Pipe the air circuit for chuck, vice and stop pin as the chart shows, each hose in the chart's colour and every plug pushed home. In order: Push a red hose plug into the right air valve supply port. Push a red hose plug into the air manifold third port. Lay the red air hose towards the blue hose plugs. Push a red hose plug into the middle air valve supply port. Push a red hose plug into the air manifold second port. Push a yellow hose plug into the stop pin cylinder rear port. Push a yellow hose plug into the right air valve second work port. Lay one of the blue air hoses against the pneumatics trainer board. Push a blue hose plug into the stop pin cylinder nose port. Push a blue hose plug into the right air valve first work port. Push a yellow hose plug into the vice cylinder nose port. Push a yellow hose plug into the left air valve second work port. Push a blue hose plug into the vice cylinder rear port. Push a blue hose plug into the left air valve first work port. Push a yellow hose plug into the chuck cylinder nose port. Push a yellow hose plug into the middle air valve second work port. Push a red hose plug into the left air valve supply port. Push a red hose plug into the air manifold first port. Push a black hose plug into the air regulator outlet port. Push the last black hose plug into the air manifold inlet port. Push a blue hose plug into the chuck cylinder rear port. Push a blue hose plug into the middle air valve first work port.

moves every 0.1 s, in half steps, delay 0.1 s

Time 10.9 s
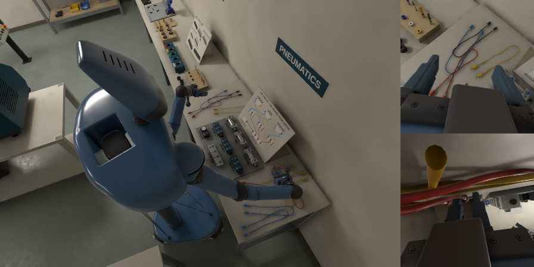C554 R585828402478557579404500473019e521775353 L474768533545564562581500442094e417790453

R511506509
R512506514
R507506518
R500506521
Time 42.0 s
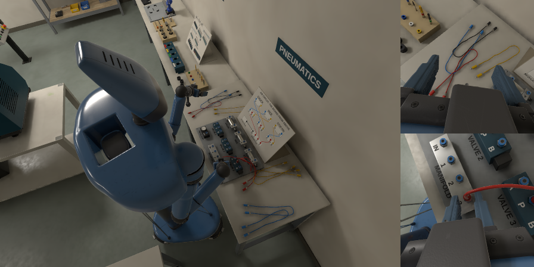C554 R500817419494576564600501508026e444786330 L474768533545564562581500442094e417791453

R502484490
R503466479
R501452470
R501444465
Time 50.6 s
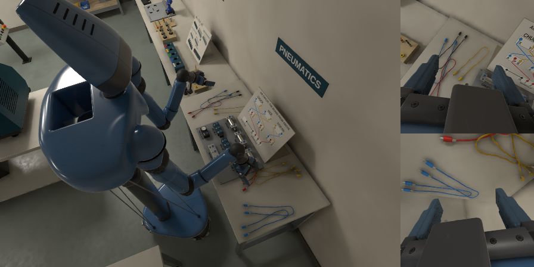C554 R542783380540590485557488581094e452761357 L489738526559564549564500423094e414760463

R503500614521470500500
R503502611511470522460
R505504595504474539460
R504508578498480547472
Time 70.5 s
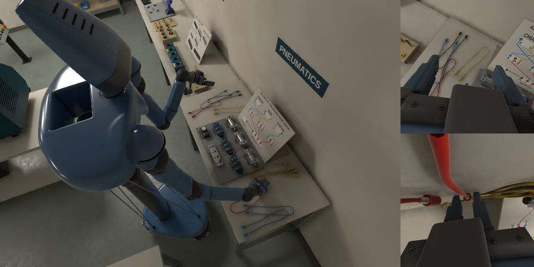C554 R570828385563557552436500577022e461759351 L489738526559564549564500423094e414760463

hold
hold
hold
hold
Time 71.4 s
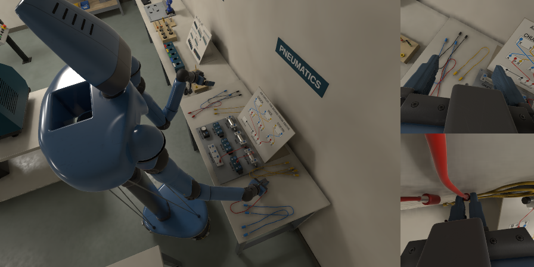C554 R570825385563557552436500577012e459760351 L489738526559564549564500423094e414760463

R497408503495492497500
R492394507492486494500
R489390512487480490500
R484398521481472487500
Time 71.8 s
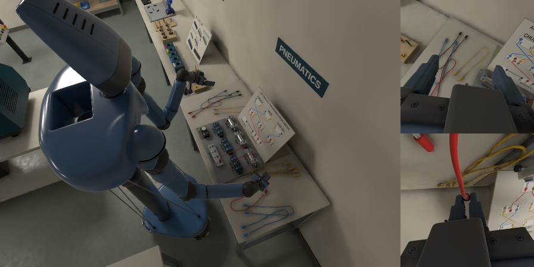C554 R569804386561558554430507571012e453761351 L489738526559564549564500423094e414760463

R479410528476464484500
R476432534473460481500
R475456535472458479500
R473474536472458479500
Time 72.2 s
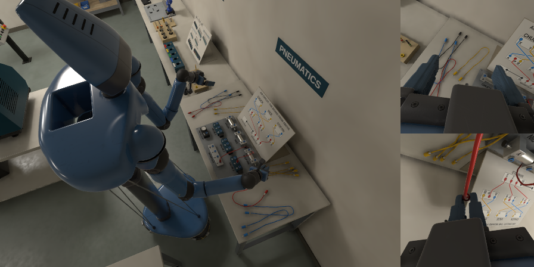C554 R564787393554562558417529547012e453761352 L489738526559564549564500423094e414760463

R470486536472458479500
R470494536473458478500
R470500536473458478500
R470502536473458478500
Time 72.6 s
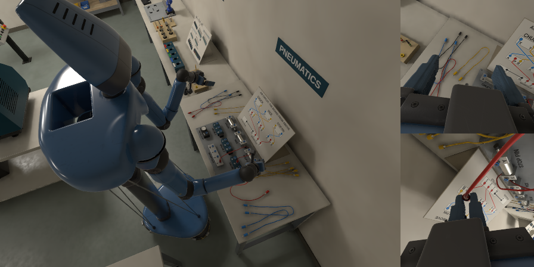C554 R557784400546566560414550510012e453761353 L489738526559564549564500423094e414760463

R469504537475458477500
R469504540475458477500
R467504539475458477500
R467504539475458477500
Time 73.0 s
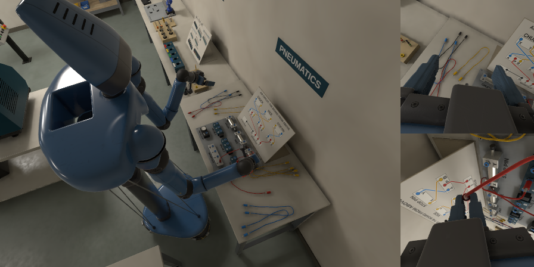C554 R550785409539570560428563472012e452761354 L489738526559564549564500423094e414760463

R466504540475460477500
R467504541476460475500
R467504541476458475500
R467504541478458477500
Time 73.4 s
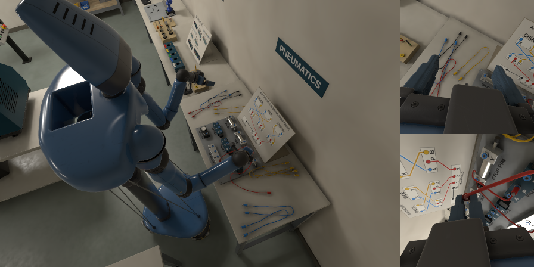C554 R543786418534575557455566440012e451761356 L489738526559564549564500423094e414760463

R467504541479460476500
R466504540478460474500
R464504541477458473500
R466504543478458474500
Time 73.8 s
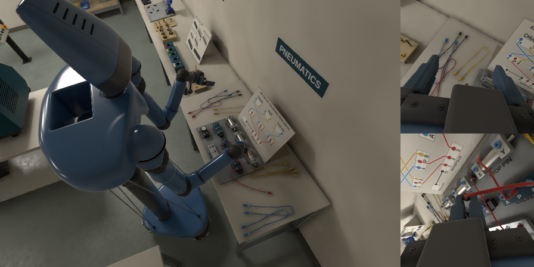C554 R535787427531578554490559420012e449761357 L489738526559564549564500423094e414760463

R466504543478460474500
R466504543478460474500
R464504541477460473500
R464506541477460473500
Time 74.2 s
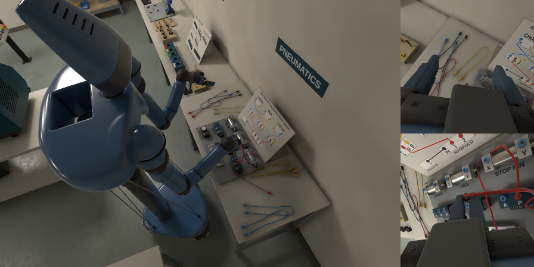C554 R527789437531581550528542414012e448761359 L489738526559564549564500423094e414760463

R466510543478460474500
R466516543479460473500
R466528540479460473500
R467552539478462474500
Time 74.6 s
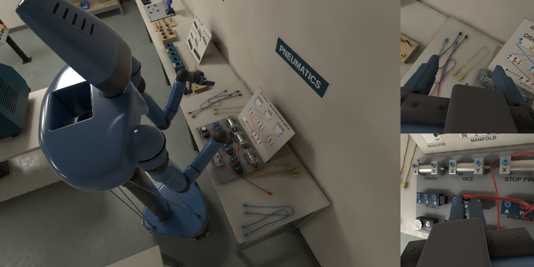C554 R519792446534582546561518423012e447761361 L489738526559564549564500423094e414760463

R472572535482468476500
R481566521490480485500
R492550507
R497526500
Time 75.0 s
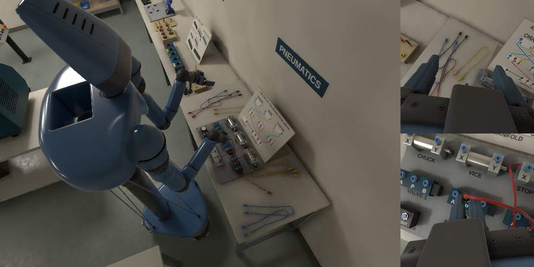C554 R514806452537582544576500435012e446761362 L489738526559564549564500423094e414760463

R499508498500500500500
hold
hold
R501512502
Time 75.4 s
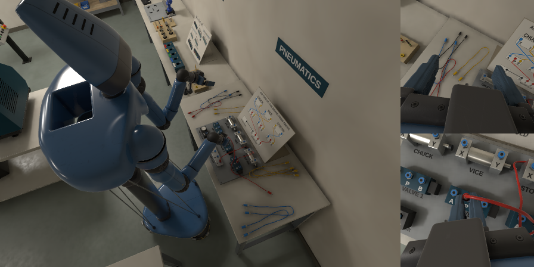C554 R514808452537582544576500435012e446761361 L489738526559564549564500423094e414760463

R503526500
R502526499
R499520498
R500518500
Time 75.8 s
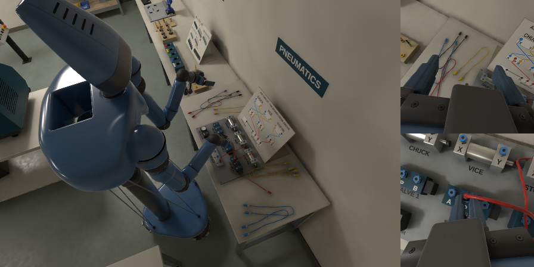C554 R514813452537582544576500435012e446761362 L489738526559564549564500423094e414760463

R500516500
R500516500
R500522500
R499526498
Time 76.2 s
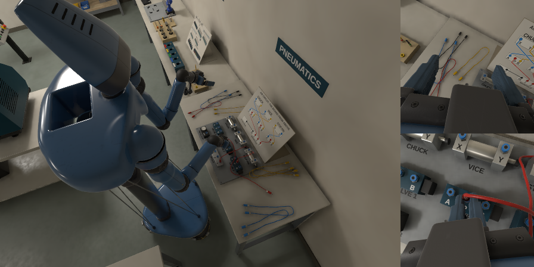C554 R514815453538581545576500435011e446761362 L489738525559564549564500423094e414760462

R499528498
R499528498
hold
hold
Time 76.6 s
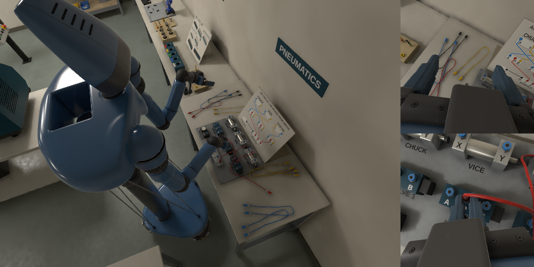C554 R514817453538580545576500435011e446761362 L489738525559564549564500423094e414760462

R500510497495500504514
R500502497
R500500497
hold
hold
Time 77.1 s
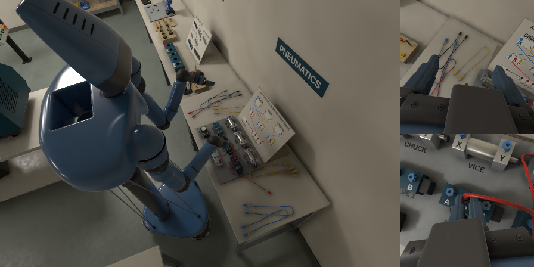C554 R514817453537582544576500435018e446761362 L490739526559564549564500423094e414760463

hold
hold
hold
hold
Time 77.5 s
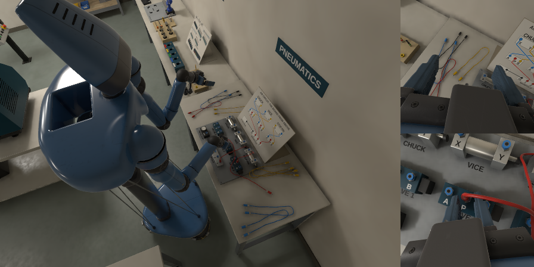C554 R514817452537582544576500435025e446761362 L489738526559564549564500423094e414760463

R495476494
R488448484499498498500
R484420475493496495500
R483402465491496492500
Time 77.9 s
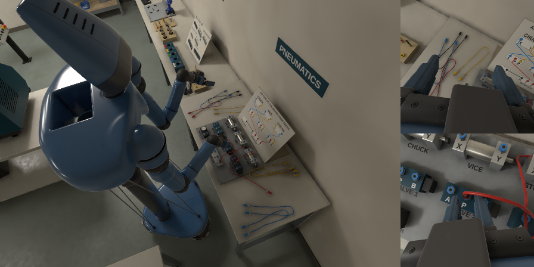C554 R513809450537582543577498436025e444761359 L490738526559564549564500423094e414760463

R489398454485492489500
R498404446477488485500
R516424439467482480500
R531450434461478479500
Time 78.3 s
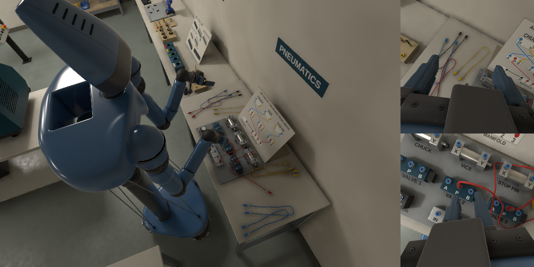C554 R511787439543583535581482444025e442762356 L489738526559564549564500423094e414760463

R540474436456476477500
R546494440455476478500
R549504440453476482500
R550508439453476485500
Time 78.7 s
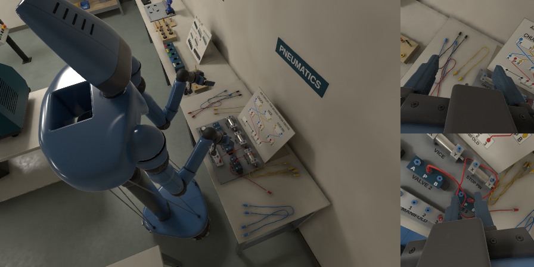C554 R520783425552584516584454470026e444762357 L489738526559564549564500423094e414760463

R552510437453476488500
R550510439451476489500
R552508437451478492500
R552508437451478495500
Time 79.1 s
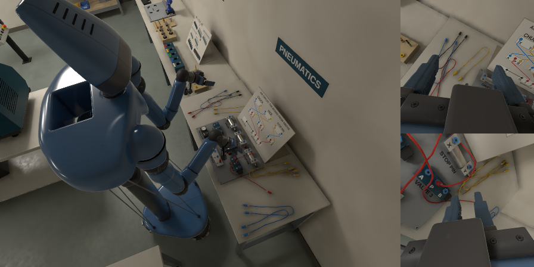C554 R532785412559581496581442506026e446761358 L489738526559564549564500423094e414760463

R552510437452478496500
R552510437451478498500
R553508439450478500500
R551508440450478503500
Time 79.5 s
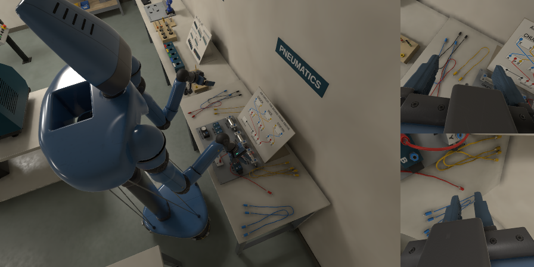C554 R544787398563575477576449541026e449761360 L489738526559564549564500423094e414760463

R550512439450480506500
R550518439450480509500
R551532440451480510500
R550552441454482511500
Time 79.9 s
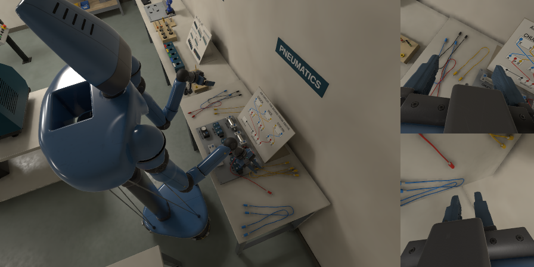C554 R556791384564566460569474568026e454760362 L489738526559564549564500423094e414760463

R543572452462486508500
R533586464474492507500
R523592475484494503500
R515588484491496502500
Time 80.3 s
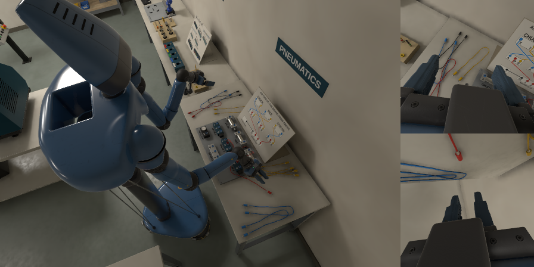C554 R565807374564558449564498577025e461758364 L489738526559564549564500423094e414760463

R509568492
R503542497
R499522498
R500506500
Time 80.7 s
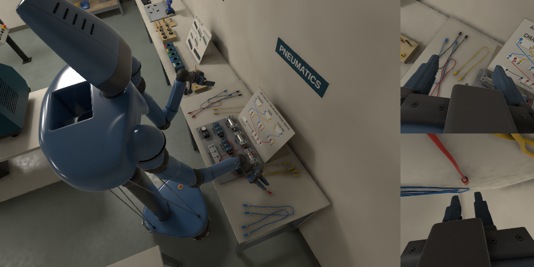C554 R566820373564557449563500578025e465757366 L490738526559564549564500423094e414760463

hold
hold
R512514487500498500496
R526530475500496500500
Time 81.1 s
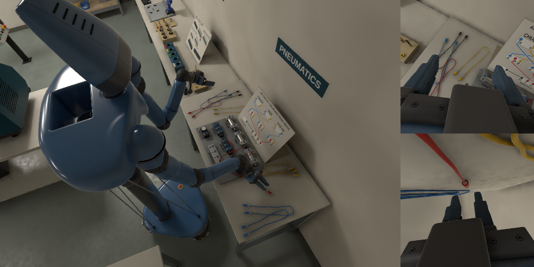C554 R567821372564557449562500578025e466756366 L489738526559564549564500423094e414760463

R526530475
R520524483
R512518492
R506510495
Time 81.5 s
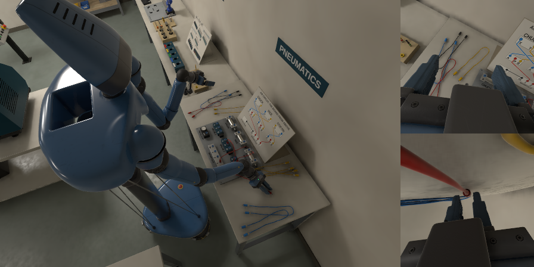C554 R572827368565557450561500579021e472754367 L490738526559564549564500423094e414760463

R502506499
hold
hold
hold
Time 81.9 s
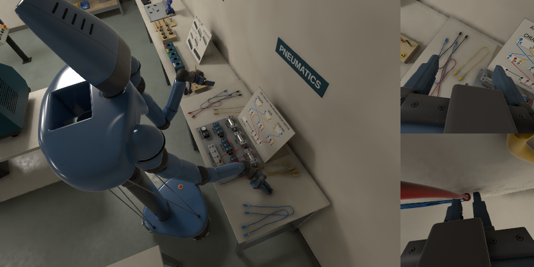C554 R573828367565557450561500579022e473753367 L489738526559564549564500423094e414760463

R499502498501500502478
hold
hold
hold
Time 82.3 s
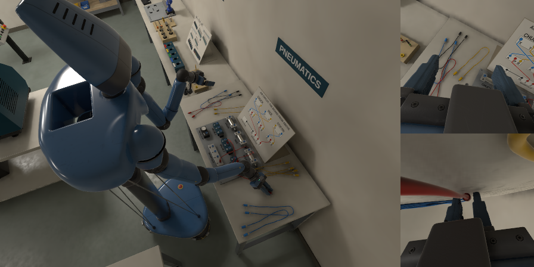C554 R572828367565558450561500579016e472754367 L489738526559564549564500423094e414760463

hold
hold
hold
R503502500500500500500
hold
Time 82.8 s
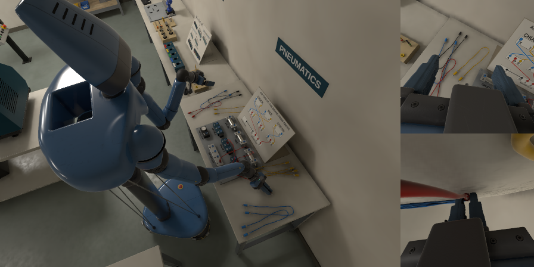C554 R572828367565558450561500579011e473754367 L489738526559564549564500423094e414760463

hold
R500502500
R500500500
R498490501502500499500
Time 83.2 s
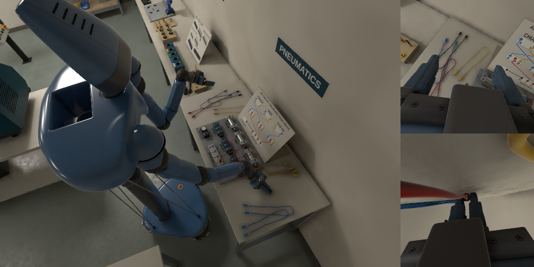C554 R573828367565557450561500579011e473754367 L489738526559564549564500423094e414760463

R497476503506502498500
R491458508510504497500
R484448512517504496500
R474444519523506493500
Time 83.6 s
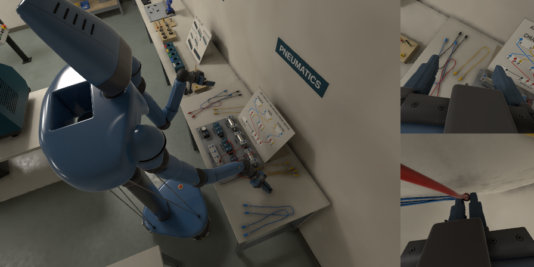C554 R571821369565560453563494578011e465757363 L490738526559564549564500423094e414760463

R467444526529510494500
R458444534536514493500
R449446541543516492500
R442452549549518492500
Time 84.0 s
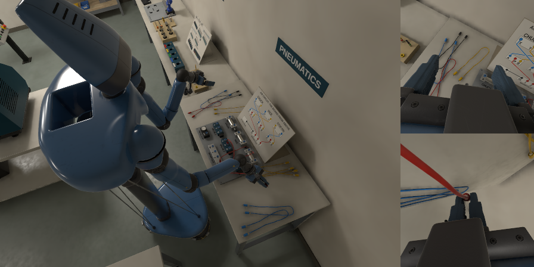C554 R563809375565567463568472568011e453760359 L489738526559564549564500423094e414760463

R438458553550520494500
R433464554551522498500
R432472556552522500500
R430480557551524501500
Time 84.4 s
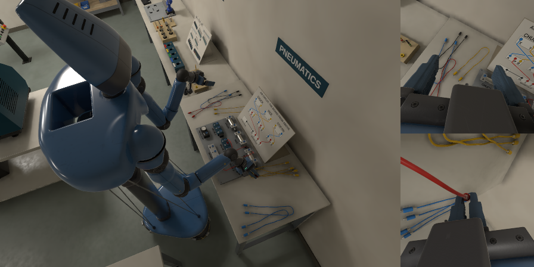C554 R548800387563576482575448540011e443762354 L489738526559564549564500423094e414760463

R430486557549526505500
R430492560551526507500
R429496561550526510500
R427500560550526512500
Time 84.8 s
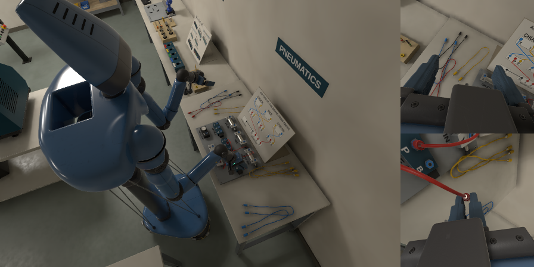C554 R532797400558582500582442503011e436762349 L489738526559564549564500423094e414760463

R429504558549526514500
R430508560547526518500
R429512561545528519500
R430516560545528522500
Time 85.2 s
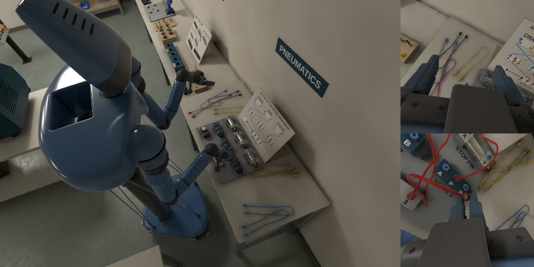C554 R516797413550584520584457468011e432762344 L489738526559564549564500423094e414760463

R429520558545526525500
R430530557543526526500
R435542553541526526500
R453546538527518519500
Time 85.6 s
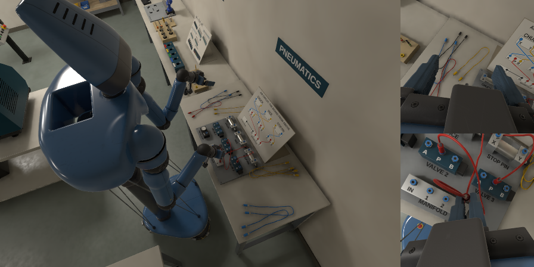C554 R501803425541583538580488441011e429761338 L489738526559564549564500423094e414760463

R476542521515508511500
R491526508
R498510501501502502500
hold
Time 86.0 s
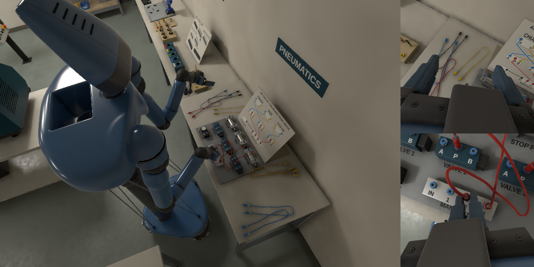C554 R496810429537582544577500436011e429761337 L489738526559564549564500423094e414760463

hold
R498514501
R498526504
R498526501
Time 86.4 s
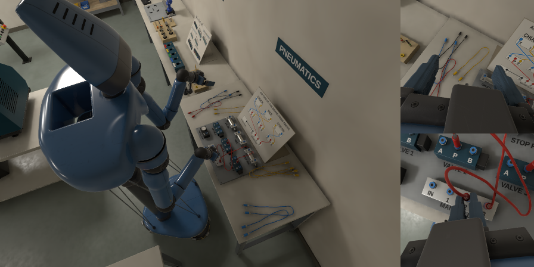C554 R496812429537582543576500435011e429761338 L489738526559564549564500423094e414760463

R500520500
R500518500
R500516500
R499518498
